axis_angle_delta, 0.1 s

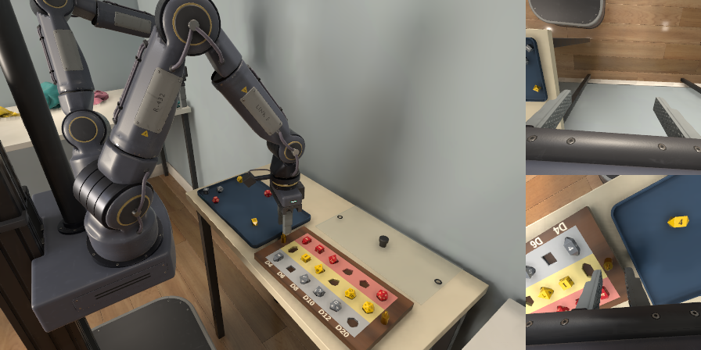R 415 -269 849, 0 0 -100, 30 95 0, 29. L 371 329 1039, 0 0 -100, 0 100 0, 110. Base. Camera 32 -793 1363, 46 74 -49, 84 -53 -2

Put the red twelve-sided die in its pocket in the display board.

right position: -1.3 5.3 0.0; rotation: -0.02 0.02 1.00 2.7
base: 0.0 0.0 0.0
